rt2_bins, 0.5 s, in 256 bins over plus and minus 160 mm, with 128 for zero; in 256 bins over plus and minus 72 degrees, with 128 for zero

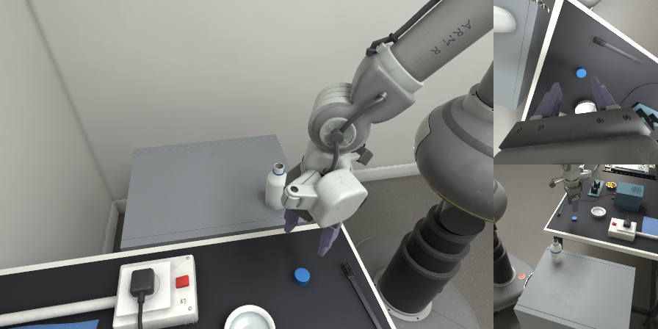R 252 435 109, 1 7 -100, -99 12 0, 56. Camera 161 749 542, 42 -61 -67, -82 -57 1

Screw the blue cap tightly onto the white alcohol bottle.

0 122 138 107 123 129 128 103
